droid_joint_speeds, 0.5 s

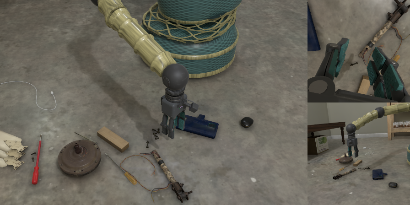R joints 85 -13 75 63 92 74 -9, 717 374 179, 1 2 -100, 100 -9 0, 49. Torso joints 38. Camera 1393 781 1002, -60 -44 -66, -59 80 0

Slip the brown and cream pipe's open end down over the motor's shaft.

[-0.17, -0.10, -0.05, -0.41, -0.01, -0.08, 0.38, 0.56, 0.000]
